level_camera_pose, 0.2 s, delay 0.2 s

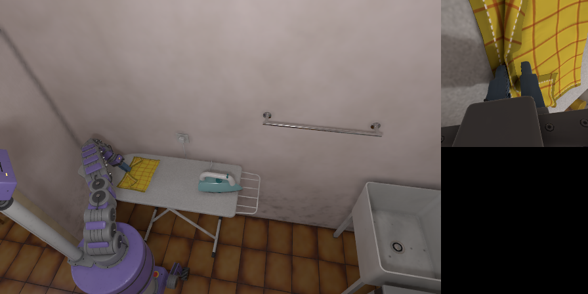R -680 1517 1045, 56 82 -14, 79 -57 -21, 18. Base. Camera 2419, -3 78 63, 100 3 0
R330879511556582486579443479018 B500500500

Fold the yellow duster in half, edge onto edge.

R330875511555582486579443479018
